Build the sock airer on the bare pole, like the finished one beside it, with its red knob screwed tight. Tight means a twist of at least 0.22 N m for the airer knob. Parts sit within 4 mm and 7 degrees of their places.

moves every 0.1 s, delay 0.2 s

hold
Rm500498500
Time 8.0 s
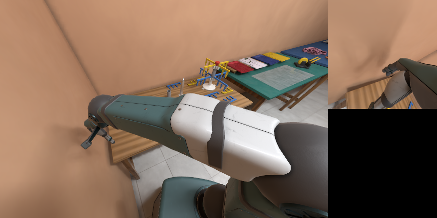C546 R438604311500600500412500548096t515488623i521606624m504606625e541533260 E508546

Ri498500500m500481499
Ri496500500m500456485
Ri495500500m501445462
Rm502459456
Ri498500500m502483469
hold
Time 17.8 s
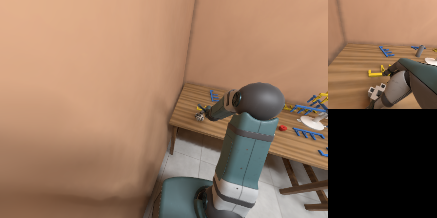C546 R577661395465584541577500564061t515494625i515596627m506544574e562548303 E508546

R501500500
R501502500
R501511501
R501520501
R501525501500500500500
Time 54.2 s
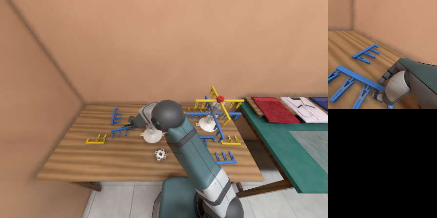C546 R436676371459591491478499598016t516525624i515568625m506544566e506564305 E508546

Rt498496500m500500502
Rt499502500i500498500m500500504
Rt500510499i501492499m500499501
Rt500517497i502486496m500500497
R500500500t500518496i502486496m500500497
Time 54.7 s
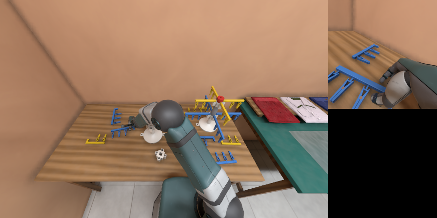C546 R437676371459591491478499598021t516521624i515569625m507544572e506564305 E508546

R500493500t499496502i499507502m500500502
R500483501t499489503i498512503m500499503
R499475502498502500500t499489502i498512502m500500502
R497472503494504500500t499496500i499504500m500500502
R493475507485511499500
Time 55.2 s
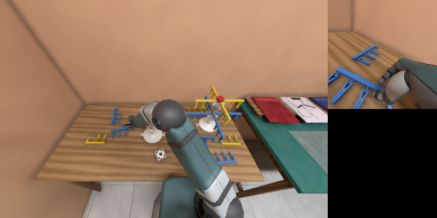C546 R437673371459591491478499598012t515527624i516566625m507543572e507562304 E508546

R490481510477517497500t500501500i500498500
R492483509474521495500
R496479506475523494500
R501475503476524493500t500501500
R507473501477525491500
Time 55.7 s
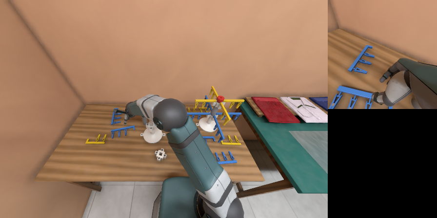C546 R433661374458587474502529596018t515524624i515570625m507543574e508562303 E508546

R516472499479526490500
R526470498481527489500
R538469498483527488500
R548470499484527488500
R556474499486526489500
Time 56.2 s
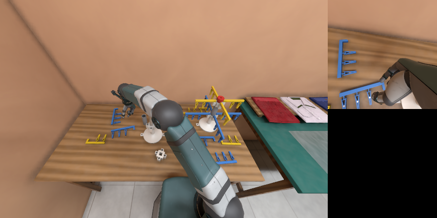C546 R439646374455580461549559565017t515524625i515569625m507543574e507566307 E508546

R561479498488524490500
R563482496489522491500
R563484494490522491500
R562484490490522491500
R561484486490521491500
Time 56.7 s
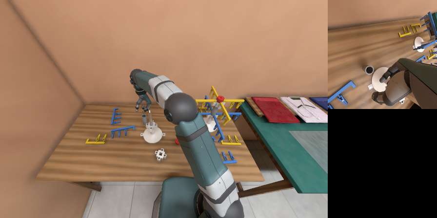C546 R468633374452580465580556519017t515524625i515569625m507543574e518560308 E508546

R560484481490521491500
R558484478490521491500
R556484475490521491500
R554484471490522490500
R553484468490522490500
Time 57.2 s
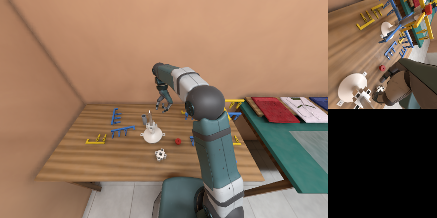C546 R501624367452583471588542476017t515524625i515569625m507543574e532550304 E508546

R552485467490522491500
R553490466492522492500
R554496466494522493500
R554502465498523494500
R553509466501524494500
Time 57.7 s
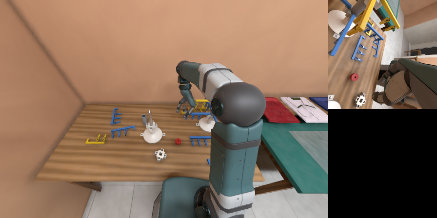C546 R532616351455586476574521436017t515524625i515569625m507543574e545542293 E508546

R551516465504524495500
R549521465507523495500
R545525464509523495500
R539526463509522495500
R531524465508519495500
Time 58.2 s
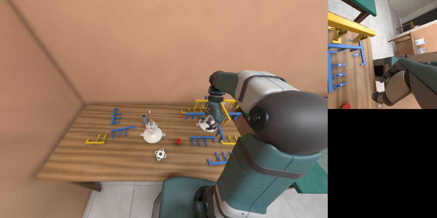C546 R561621334457590500541520411017t515524625i515569625m507543574e554535276 E508546

R523521469507517495500
R515517475506513495500
R509513481504510496500
R503508490
R499503497500502499500
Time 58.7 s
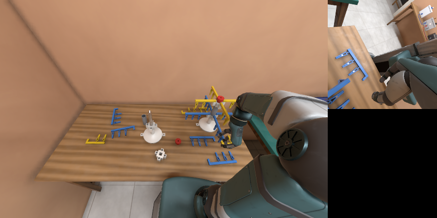C546 R579632318469591526511531406017t515524625i515569625m507543574e553533261 E508546

R498501501
hold
hold
hold
Rt500499500i500502500
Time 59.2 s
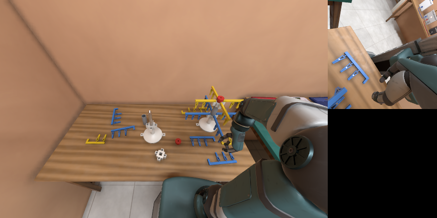C546 R580634316472592529507532405017t515524625i515569625m507543574e553532259 E508546

Rt500491502i500511502
Rt500479502i500522502
Rt501473500i500530499
Rt501474497
Rt500482496i500514496
hold
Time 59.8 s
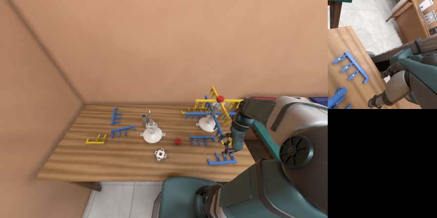C546 R580634316472592529507532405047t515505627i515592627m507543574e553532259 E508546

hold
hold
Rt500515501i500485501
Rt500517500i500481497
Rt500516496i500483493
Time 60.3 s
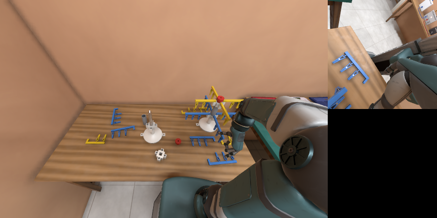C546 R580634316472592529507532405072t515488623i515605623m507543574e553532259 E508546

Rt500512489i501486483
Rt501511484i501489487
Rt501510487i502490492
Rt501512492i501492498
Rt500503498i500499499m500500499
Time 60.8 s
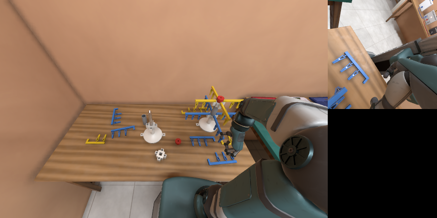C546 R580634316472592529507532405033t516512614i516577609m507543574e553532259 E508546

Rt500502499i500498500m499500500
Rt500502500i500498500
hold
Rt500503500
Rt500502499i500497499
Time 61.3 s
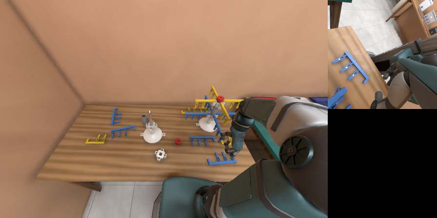C546 R580634316472592529507532405021t516521606i517571608m506543574e553532259 E508546

Rt501502500i500500501
Rt500502500i500498500
Rt500500501i500501500
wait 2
B499500501
B495500506
B489500514
B482500523
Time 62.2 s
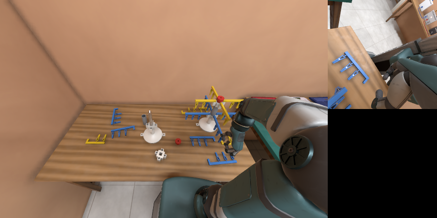C546 R580634316472592529507532405017t517524607i517569607m506543574e553532259 E508546

R499499499 B475499532
B468499540
B462498546
B457498553
R500500500 B453497559
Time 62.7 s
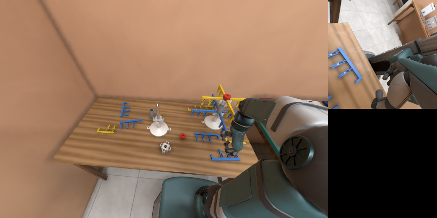C546 R580634315472592529507532405017t517524607i517569607m506543574e553532259 E508546

R500500500500499500500 B448497564
B443496569
B440496573
B437495577
B435495579
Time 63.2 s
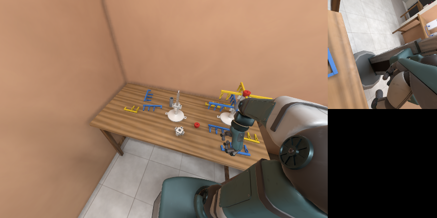C546 R580634316471592528508532406017t517524607i517569607m506543574e553532259 E508546

B434495581
B433495581
B433495582
B433494582
B434494581
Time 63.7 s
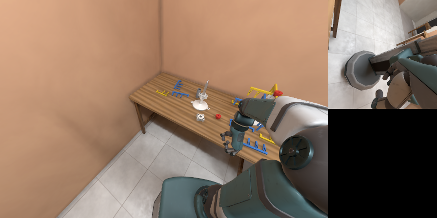C546 R580634316472592529508532406017t517524607i517569607m506543574e553532259 E508546

B436495577
B439495572
B442496570
B446496565
B450496560
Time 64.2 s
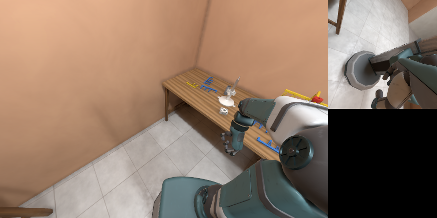C546 R580634316472592529508532406017t517524607i517569607m506543574e553532259 E508546

R501500500500500500500 B456497554
B461497546
B467498540
B473498531
B479498523
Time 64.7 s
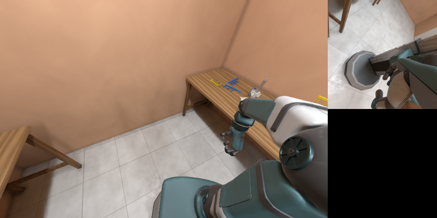C546 R580634316472591529508532406017t517524607i517569607m506543574e553532259 E508546

B486499515
R501500500 B492499507
B499499502
B505499500
B511499501
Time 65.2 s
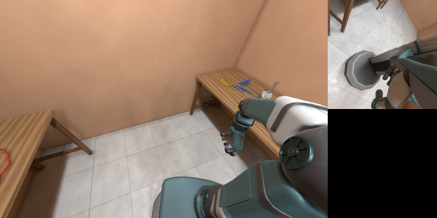C546 R580634316472591529508532406017t517524607i517569607m506543574e553532259 E508546

B515499502
B520499503
B525499502
B530499501
B535500501
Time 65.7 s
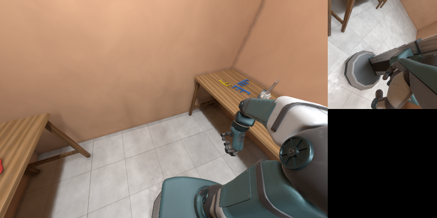C546 R580634316471591529508532406017t517524607i517569607m506543574e553532259 E508546

B539500502
B544500500
B548500497
B551500496
B555501496
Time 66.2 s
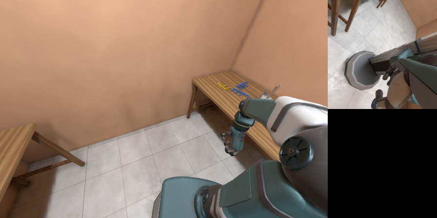C546 R580634316471591529508532406017t517524607i517569607m506543574e553532259 E508546

B559501495
B562501491
B565500488
B567500488
B569501488
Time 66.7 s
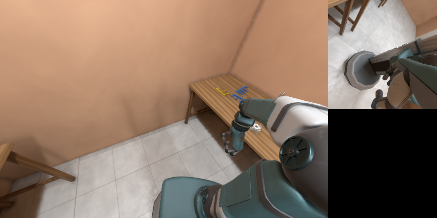C546 R580634315471591529508532406017t517524607i517569607m506543574e553532259 E508546

B571501487
R500500500 B573500484
B574500482
B575500483
B576500483
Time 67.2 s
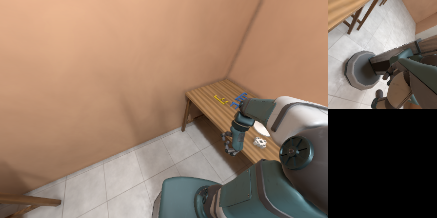C546 R580634315471591529508532406017t517524607i517569607m506543574e553532259 E508546

B576499483
B576499483
B574499484
B574500485
B573499485
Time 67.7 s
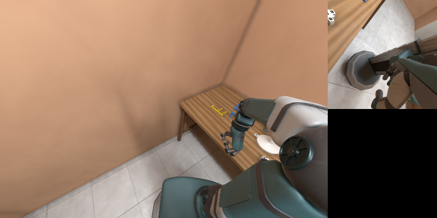C546 R580634315471591529508532406017t517524607i517569607m506543574e553532259 E508546

B571499484
B569499486
B566500488
B564500487
B561499486
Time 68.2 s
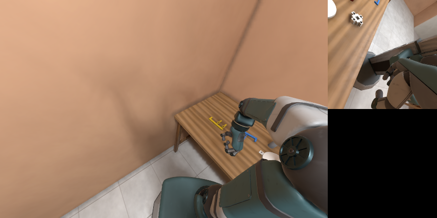C546 R580634316471591529508532406017t517524607i517569607m506543574e553532259 E508546

B558499486
B554500489
B550500491
B547500490
B543500490
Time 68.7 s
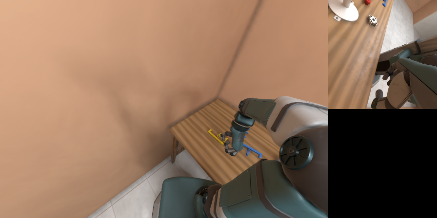C546 R580634315471591529508532406017t517524607i517569607m506543574e553532259 E508546

B538500492
B533500493
B528500494
B523500494
B519500496
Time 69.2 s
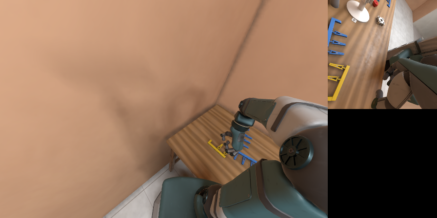C546 R580634315471591529508532406017t517524607i517569607m506543574e553532259 E508546

B514500497
B509500499
hold
hold
hold
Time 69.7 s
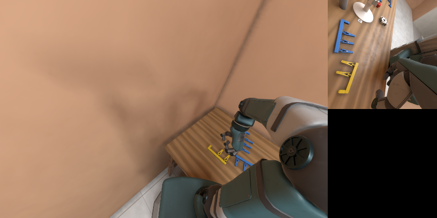C546 R580634315471591529508532406017t517524607i517569607m506543574e553532259 E508546

R513502503498504501500 B500500500
R527506506496508502500
R539510507494511504500
R544513505494513504500
R549517502493515504500
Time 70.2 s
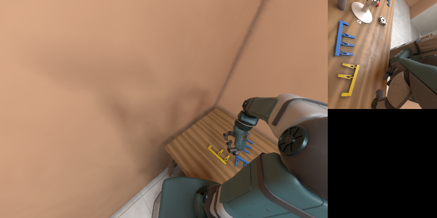C546 R586635317471592528501530404017t517524607i517569607m506543574e556533264 E508546

R553521498493516505500
R553524493494515506500
R551527488494515506500
R548529483495515505500
R545530480495514505500
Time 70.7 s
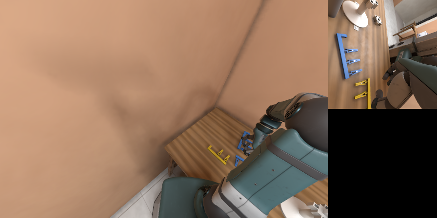C546 R613645316469592525474516405017t517524607i517569607m506543574e578541281 E508546

R538528478496513505500
R532526479496511505500
R524523481497509504500
R518519484498507503500
R513514488499505501500
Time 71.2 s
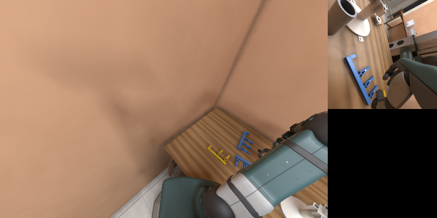C546 R635660305465590525450504414017t517524607i517569607m506543574e603556284 E508546

R509510491499504501500
R504505496
R501501499
hold
hold
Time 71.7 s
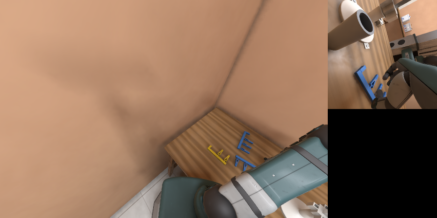C546 R642667298463589526442500418017t517524607i517569607m506543574e611563282 E508546

hold
hold
hold
R500500501
hold
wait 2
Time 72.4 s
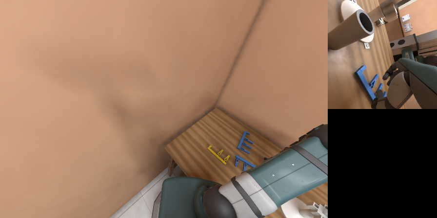C546 R642667299464589526442500418017t517524607i517569607m506543574e611563282 E508546

R500511500
R500521500
R500524500
R500523500
R500517500
R500511500
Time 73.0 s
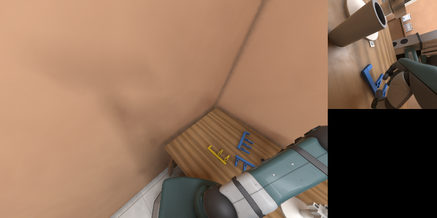C546 R642674299463589526442500418017t517524607i517569607m506543574e613567283 E508546

R500508500
R500507500
hold
Rt501500500
hold
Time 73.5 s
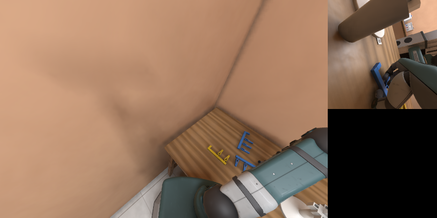C546 R642680299463589526442500418017t516524607i517569607m506543574e616571284 E508546

Ri500500501
Rt501505500i500496501
hold
Ri501495500
Ri500495500
Rt500501500i501495500
Rt500502500i500495500
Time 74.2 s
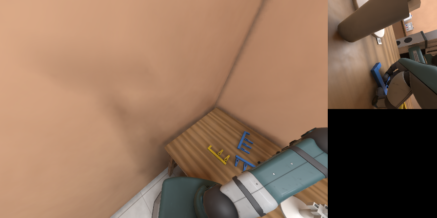C546 R642680299463589526442500418011t517529607i517567608m506543574e616571284 E508546

Rt500497500i501495500
Ri501495500
Ri501495500
Rt500503499i500498499
Rt501509497i501494497m501500498
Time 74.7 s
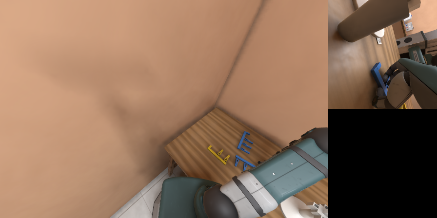C546 R642680299463589526442500418010t517527607i518561607m506543574e616571284 E508546

Rt502515494i502490494m501500497
Rt501514494i502489494m500500497
Rt501510496i502491496m500500497
Rt501509496m500500497
Rt501507497i501493497m500500497
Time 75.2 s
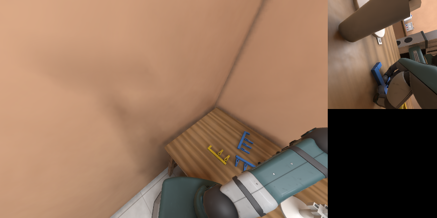C546 R642680299464589526442500418003t518533605i519558606m506543571e616571284 E508546

Rt500508496i500491496m500500497
R500500500t501510494i501489494m500500497
R500493500t501511494m500500497
R500484500i503487493m500500497
R499474499502498501500t500507497i501491496
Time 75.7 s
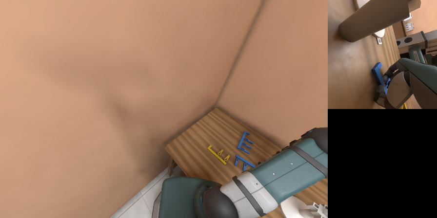C546 R642680299463589526442500418002t518534606i519559607m506543566e616571284 E508546

R497468498505494503500t500505498i500493497m500501498
R493466494512488507500t500506497i500492496
R488466491519481511500t500508496i501491495m500502499
R485467490523478512500t501509495i502490494
R484468490524478512500t501511494i502489493
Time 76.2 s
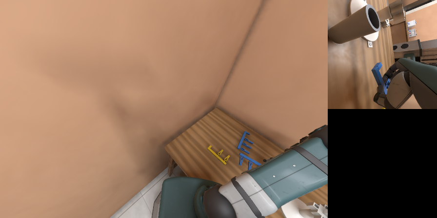C546 R640664297454583532453507412003t518533606i518558608m506544563e611563281 E508546

R483467489524478512500t501512494i503487493
R482467488524478512500t501514493i503486492
R481467487525478512500
R481467487525478512500
R481467487525479511500
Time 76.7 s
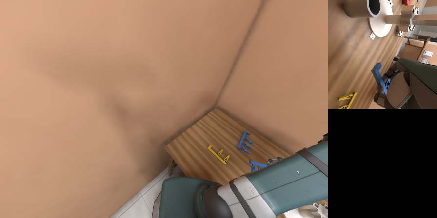C546 R629646291424553537485542410003t518533607i518558608m506545563e603553274 E508546

R480468486526479511500
R479468484526479511500
R479469484526480510500
R479469483527480510500
R478470483527480510500
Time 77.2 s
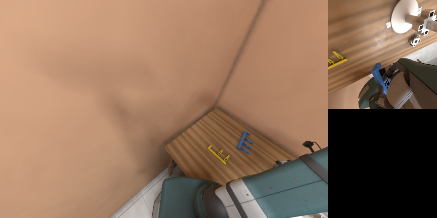C546 R618627283405521521503578438003t518533607i518558608m506545563e593545267 E508546

R479471483527481509500
R479473483527481509500
R482477485524484508500
R486482488519487506500
R492490493511493504500
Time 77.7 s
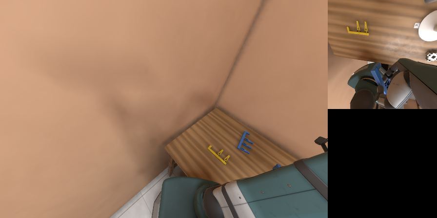C546 R606611272400502491503599485003t518533607i518558608m506545563e582538262 E508546

hold
Rt501512493i503488492
Rt501507496i502491495
Rt500505497i500493496
hold
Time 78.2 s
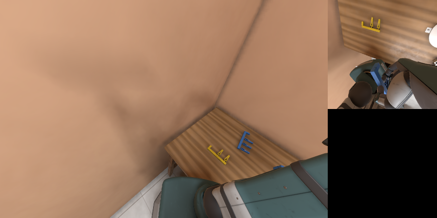C546 R603607269402499482499600498003t517534606i521558608m506545563e578537260 E508546

B501500496
Rt501505497 B501500484
B502500467
B503500452
B504500441
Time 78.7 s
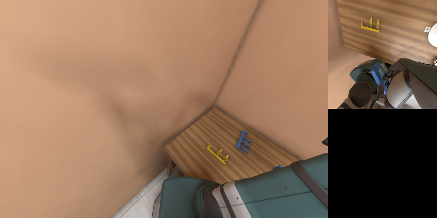C546 R603607269402499482499600498003t517533606i518558608m506545563e578537261 E508546

R500500500 B505500434
B505500431
B504500433
B504500442
B503500454
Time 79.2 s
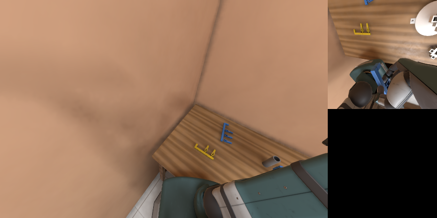C546 R603607269402499483499600498003t517533606i518558608m506545563e577537261 E508546

B502500468
B501500485
hold
hold
R512505501499501500500 B500500500
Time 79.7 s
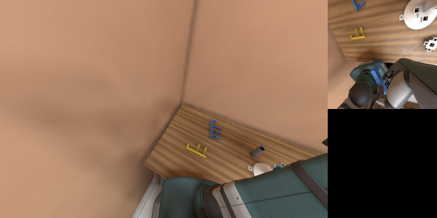C546 R603607269402499483499600498003t517533606i518558608m506545563e578537260 E508546

R525511502498503500500
R535518503497504500500
R539522503496505499500
R542528503495505499500t501507497i502491495
R544532502496505499500t501508496i502490494
